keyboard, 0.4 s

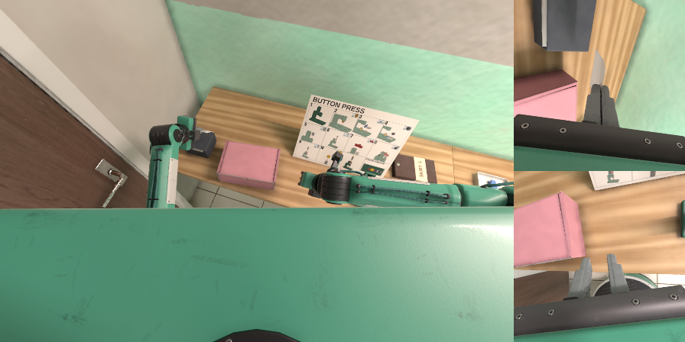R 180 705 300, -12 87 47, 96 23 -18, 22. L -226 680 502, 21 73 65, 19 -68 70, 0. Base. Camera 1695, 0 90 43, 100 0 0

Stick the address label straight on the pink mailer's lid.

L> d91 r15 s35 k1 q3 j2
